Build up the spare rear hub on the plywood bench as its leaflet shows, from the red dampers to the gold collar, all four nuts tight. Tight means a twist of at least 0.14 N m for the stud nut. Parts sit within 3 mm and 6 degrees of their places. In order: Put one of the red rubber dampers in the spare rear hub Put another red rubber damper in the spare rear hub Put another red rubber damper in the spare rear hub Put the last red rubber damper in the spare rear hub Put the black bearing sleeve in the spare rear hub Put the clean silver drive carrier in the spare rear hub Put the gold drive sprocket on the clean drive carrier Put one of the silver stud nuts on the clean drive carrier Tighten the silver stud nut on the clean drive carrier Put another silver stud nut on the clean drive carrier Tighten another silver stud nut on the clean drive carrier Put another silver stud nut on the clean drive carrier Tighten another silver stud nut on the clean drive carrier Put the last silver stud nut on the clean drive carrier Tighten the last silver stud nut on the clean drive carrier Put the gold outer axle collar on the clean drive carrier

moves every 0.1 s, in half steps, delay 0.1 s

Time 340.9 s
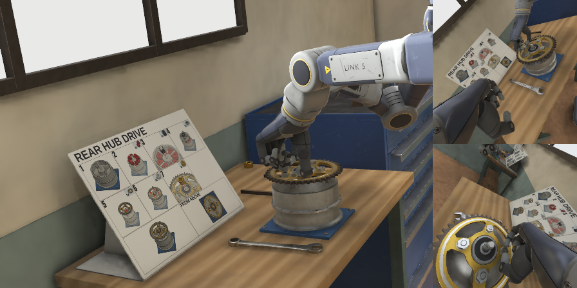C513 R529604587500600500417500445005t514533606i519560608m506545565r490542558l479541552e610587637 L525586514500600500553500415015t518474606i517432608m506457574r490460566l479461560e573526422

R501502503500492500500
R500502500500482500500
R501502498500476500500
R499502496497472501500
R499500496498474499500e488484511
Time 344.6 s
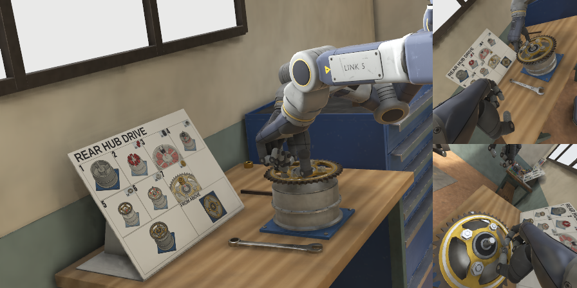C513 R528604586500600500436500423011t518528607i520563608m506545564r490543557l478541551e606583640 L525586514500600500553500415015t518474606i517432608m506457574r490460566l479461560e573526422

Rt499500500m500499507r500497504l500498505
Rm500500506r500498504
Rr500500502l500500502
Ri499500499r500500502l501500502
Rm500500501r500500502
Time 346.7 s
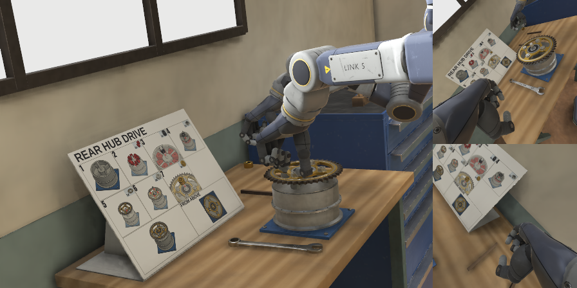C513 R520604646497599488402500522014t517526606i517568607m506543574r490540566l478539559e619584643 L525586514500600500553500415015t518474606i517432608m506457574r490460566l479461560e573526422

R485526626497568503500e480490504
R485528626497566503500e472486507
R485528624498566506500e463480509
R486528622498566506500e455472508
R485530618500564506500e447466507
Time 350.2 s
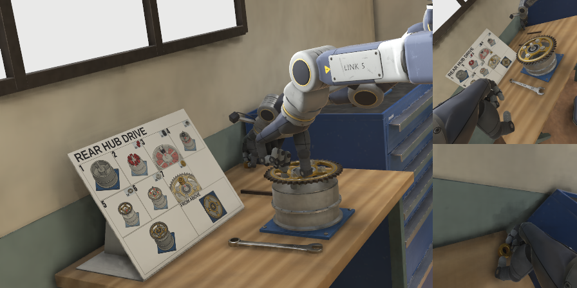C513 R512636709478597496480499598017t517523607i517568607m506543574r490540566l478539559e594571643 L525586514500600500553500415015t518474606i517432608m506457574r490460566l479461560e573526422

Rt500503500i500495500
Rt500500499i500499500
Rt500502499i500498499m500500499r500501499l501500499
Rt500505498i501495497m500500497r500500497l501500497
R501500498t500506498
Rt500506498i501493497m500500497r500500497l501500497
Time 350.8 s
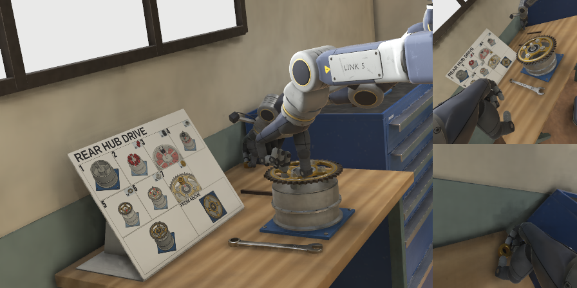C513 R512636709478597496480499598015t517525606i517566608m506543573r490540564l479539558e594571643 L525586514500600500553500415015t518474606i517432608m506457574r490460566l479461560e573526422

Rm500500497r500500497l501501498
Rm500500497r500500497l501501498
Rm500500497r500500497l500500498
hold
Rm500500497r500501497l500500498
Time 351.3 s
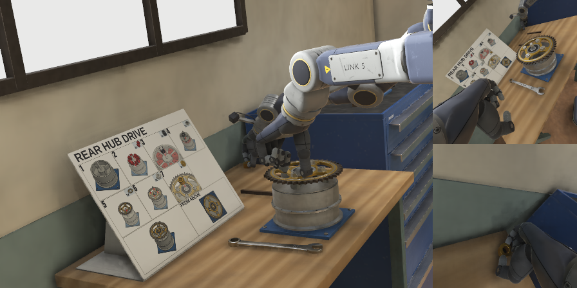C513 R511636709478597496480499598014t517526606i517566608m506543567r491540559l479539554e594571643 L525586514500600500553500415015t518474606i517432608m506457574r490460566l479461560e573526422

hold
Rm500500497l500501499
R503494499
R503486499m500501498r499501499l500501499
R504474495500498500500
R505458485500494500500
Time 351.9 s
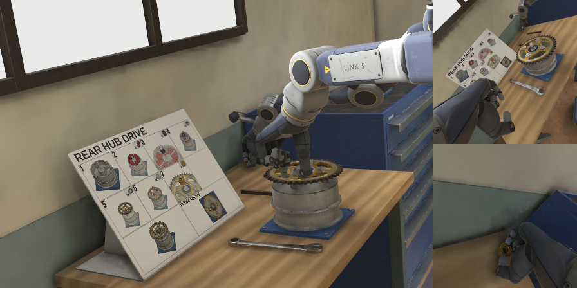C513 R511635709478597496480500598014t517526607i517566608m506544563r490541557l479540552e594571643 L525586514500600500553500415015t518474606i517432608m506457574r490460566l479461560e573526422

R510446465500488500500m500501500r500502499l500501499
R515444437500478500500
R519444413500470500500
R523446394498462499500e561542489
R525448382498456499500e556536485
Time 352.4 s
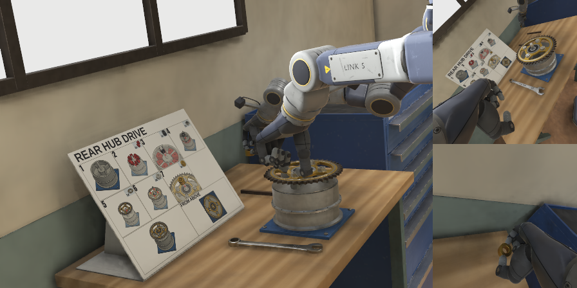C513 R514621696479597493465499594015t517526607i517566608m506545563r490543556l478542551e607580643 L525586514500600500553500415015t518474606i517432608m506457574r490460566l479461560e573526422

R525452376498454499500e546534482
R526454374498454499500e538528481
R526458374498454499500e531522483
R524458373498454499500e522516484
R525460371498454499500e515514486
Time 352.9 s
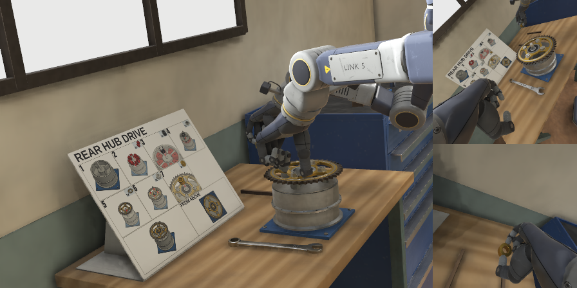C513 R521608663483597485431499572015t517526607i517566608m506545563r490543556l478542550e620589638 L525585514500600500553500415015t518474606i517432608m506457574r490460566l479461560e573526422

R527462372498452499500e510510491
R527464372498452499500e503506492
R525466371499452497500e495502496
R526468369499452497500e485498499
R526470367498452499500e480496502
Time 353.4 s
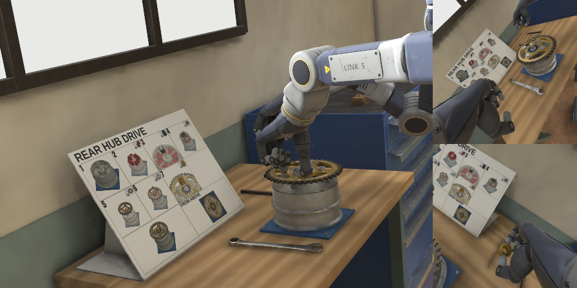C513 R529598628491598480407499536015t517526607i517566608m506545563r490543556l478542550e623592635 L525585514500600500553500415015t518474606i517432608m506457574r490460566l479461560e573526422

R526472369498454499500e474494502
R527478372498454499500e466492499
R525486376498454499500e465492499
R522496391498460499500
R516504421498472499500
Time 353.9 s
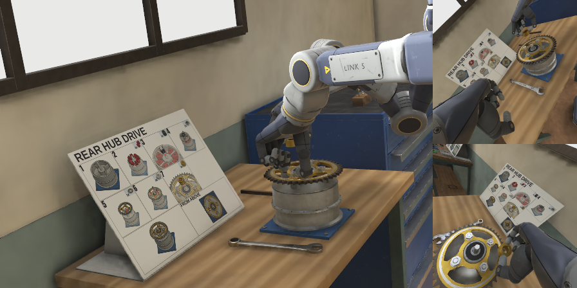C513 R536592592501598478400500493015t517526607i517566608m506545563r490543556l478542550e616591634 L525586514500600500553500415015t518474606i517432608m506457574r490460566l479461560e573526422

R513508449498482499500
R508506477
hold
hold
hold
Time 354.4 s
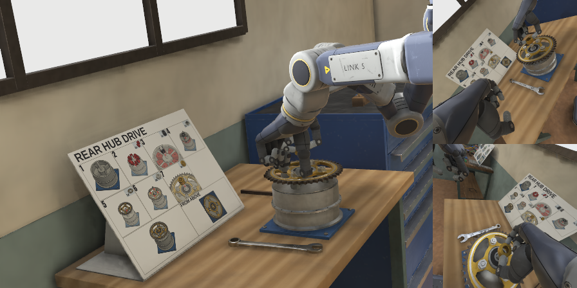C513 R538593580505597478402500478015t517526607i517566608m506545563r490543556l478542550e613591632 L525586514500600500553500415015t518474606i517432608m506457574r490460566l479461560e573526422

hold
R501498503
R501500504
hold
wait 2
R503502499
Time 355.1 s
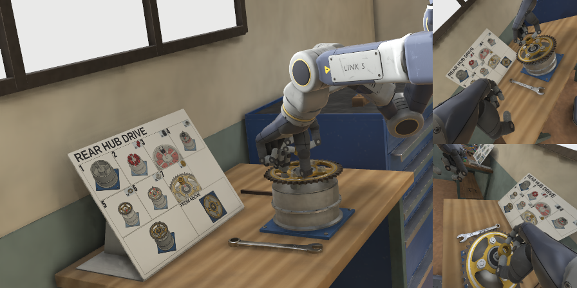C513 R538594581505597478402500479015t517526607i517566608m506545563r490543556l478542550e613591632 L525586514500600500553500415015t518474606i517432608m506457574r490460566l479461560e573526422

R504506499
R504510501
R502514501
R502520501
R503522499
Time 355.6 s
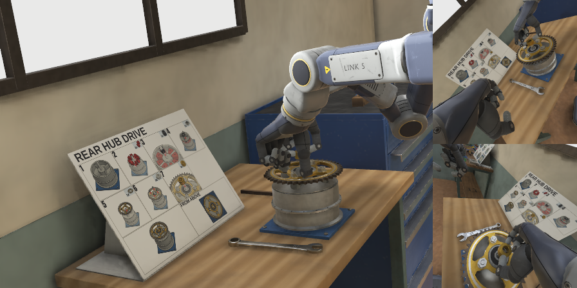C513 R538597581505597478402500479015t517526607i517566608m506545563r490543556l478542550e615593631 L525586514500600500553500415015t518474606i517432608m506457574r490460566l479461560e573526422

R503524499
R502522501
R502518501
R502512501
hold
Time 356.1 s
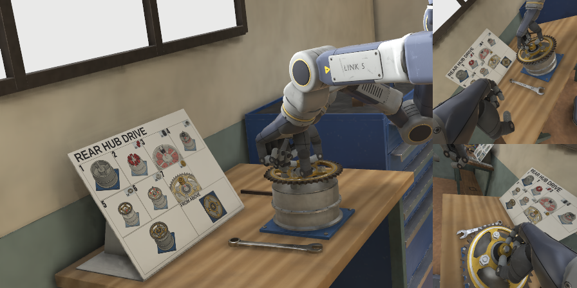C513 R538603581505597478402500479015t517526607i517566608m506545563r490543556l478542550e619596628 L525586514500600500553500415015t518474606i517432608m506457574r490460566l479461560e573526422

R502500501
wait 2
Rt501503499i501496499
Rt500501500i500499500
Rt500498500i500501500
Rt499497500i499503500
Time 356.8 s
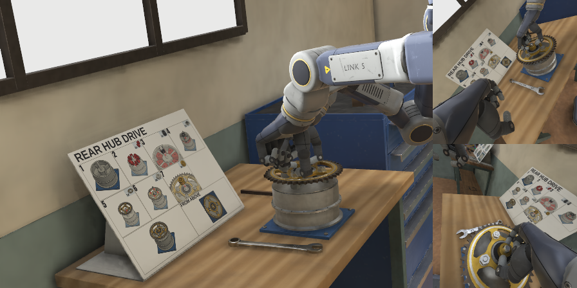C513 R538603581505597478402500479015t517526607i517566608m506545563r490543556l478542550e620596627 L525586514500600500553500415015t518474606i517432608m506457574r490460566l479461560e573526422

Rt499496500i499504499
Rt499495500i499505500m500499503r500499502l500499501
Rt500498500m500499507r500497503l501498505
Rt500499499i500502500m500498507r500498506l500499504
Rm500500506r500499504l501498504
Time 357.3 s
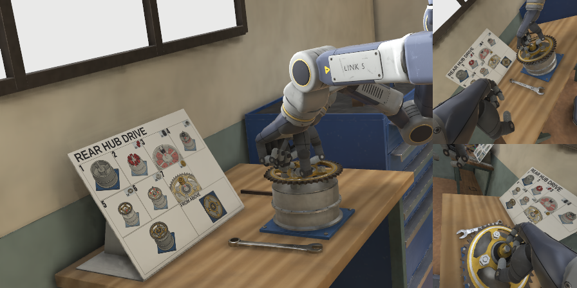C513 R538603581505597478402500479023t516520607i517572608m506544566r490542557l478541552e620596627 L525586514500600500553500415015t518474606i517432608m506457574r490460566l479461560e573526422

Rm500500504l500499504
R502492501m500500503r500500502l501499504
R502478501m500500502r500500502
R503464503r500500502
R508452509500498500500r500500502l500500501e473474531
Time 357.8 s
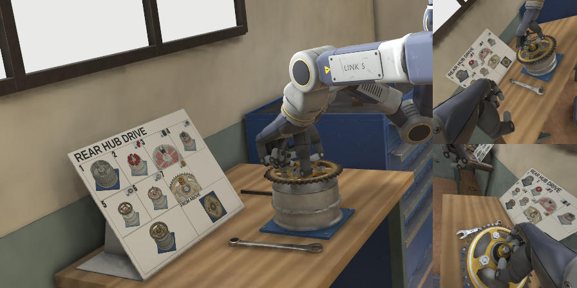C513 R538601581505597478402500479023t516520606i517573608m506543573r490540563l479539559e618595628 L525586514500600500553500415015t518474606i517432608m506457574r490460566l479461560e573526422

R514448526502496501500r500500502
R526452553506496502500r500500502
R537460576508494503500
R548468595510492501500
R552476607512492502500e554488527
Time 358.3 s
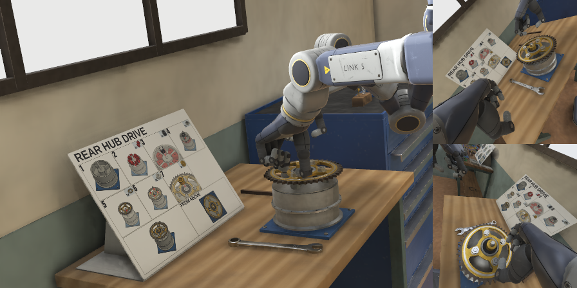C513 R543588591504598482403499475023t516520606i517573608m506544574r490540566l479539560e617590636 L525586514500600500553500415015t518474606i517432608m506457574r490460566l479461560e573526422

R553482611511492504500e562490523
R553488611511492504500
R553492611512492502500
R552496607512492502500
R550500602510492501500
